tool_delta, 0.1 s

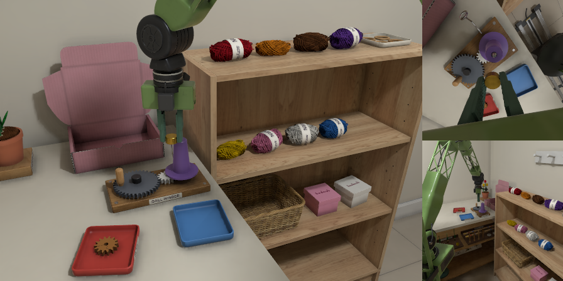R -93 389 774, 0 100 -1, 100 0 -8, 27. Base. Camera 531, 0 45 89, 100 1 0

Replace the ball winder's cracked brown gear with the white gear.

R517505488500500462473 B500500500
